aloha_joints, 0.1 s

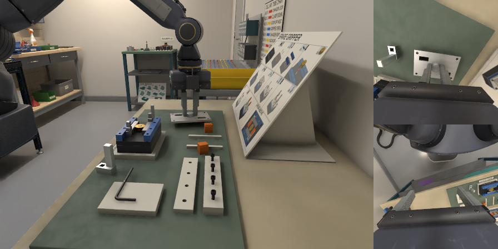R joints -48 -4 -9 113 -16 84 43, 274 -120 320, 0 0 -100, 0 100 0, 110. L joints 35 41 11 82 -33 53 -69, 488 445 46, 0 0 -100, 88 48 0, 21. Torso joints 535. Base. Camera 693 -208 266, -29 89 -36, 95 31 -1
[0.613, 0.722, 0.199, 1.429, -0.569, 0.917, -1.212, 0.19, -0.839, -0.066, -0.152, 1.976, -0.280, 1.464, 0.751, 1.00, 0.535, 0.000, 0.000, 0.000]

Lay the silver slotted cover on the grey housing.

[0.558, 0.620, 0.186, 1.482, -0.526, 0.972, -1.068, 0.00, -0.839, -0.066, -0.152, 1.977, -0.280, 1.463, 0.751, 1.00, 0.535, 0.000, 0.000, 0.000]
